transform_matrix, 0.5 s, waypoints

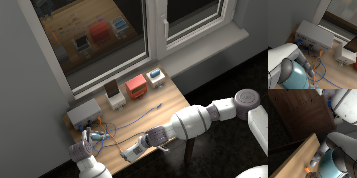R 699 222 54, 50 10 -86, -18 98 0, 8, tips 22 38 153, 24 78 155, 9 54 93. L 824 292 115, -7 -77 -63, -77 -36 52, 9, tips 22 -37 153, 24 -79 155, 9 -54 93. Base. Camera 81 417 1946, 43 -19 -88, -51 -86 -7
right matrix: -0.846 -0.181 0.502 0.699 -0.154 0.983 0.096 0.222 -0.511 0.004 -0.859 0.054; gripper: 0.008; thumb: 0.022 0.038 0.153; index: 0.024 0.078 0.155; middle: 0.009 0.054 0.093
left matrix: 0.629 -0.774 -0.069 0.824 -0.527 -0.360 -0.770 0.292 0.571 0.521 -0.634 0.115; gripper: 0.009; thumb: 0.022 -0.037 0.153; index: 0.024 -0.079 0.155; middle: 0.009 -0.054 0.093
base: 0.000 0.000 0.000

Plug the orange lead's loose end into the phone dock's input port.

right matrix: -0.847 -0.183 0.500 0.698 -0.155 0.983 0.097 0.223 -0.509 0.004 -0.861 0.054; thumb: 0.022 0.037 0.153
left matrix: 0.530 -0.813 -0.242 0.810 -0.607 -0.164 -0.778 0.297 0.593 0.559 -0.580 0.120; thumb: 0.021 -0.037 0.153; index: 0.023 -0.079 0.155
base: 0.001 0.000 0.000
